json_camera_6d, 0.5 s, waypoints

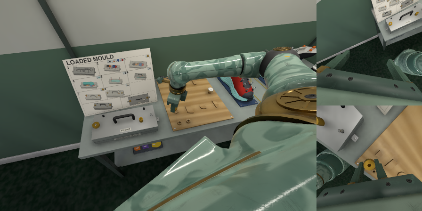R 78 7 627, 0 61 79, 36 -74 57, 31. L -449 131 143, -15 8 98, 88 45 10, 110. Base. Head -37 52. Camera 592, 0 -62 -79
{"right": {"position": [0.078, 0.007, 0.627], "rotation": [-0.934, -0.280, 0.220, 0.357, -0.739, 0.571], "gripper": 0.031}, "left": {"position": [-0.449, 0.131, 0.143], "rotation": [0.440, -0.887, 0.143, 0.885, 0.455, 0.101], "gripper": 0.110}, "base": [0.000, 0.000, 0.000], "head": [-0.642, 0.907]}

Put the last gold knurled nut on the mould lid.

{"right": {"position": [0.008, 0.012, 0.624], "rotation": [-1.000, 0.001, -0.002, -0.002, -0.789, 0.614], "gripper": 0.000}, "left": {"position": [-0.449, 0.131, 0.143], "rotation": [0.440, -0.887, 0.142, 0.885, 0.455, 0.100], "gripper": 0.110}, "base": [0.000, 0.000, 0.000], "head": [-0.641, 0.907]}
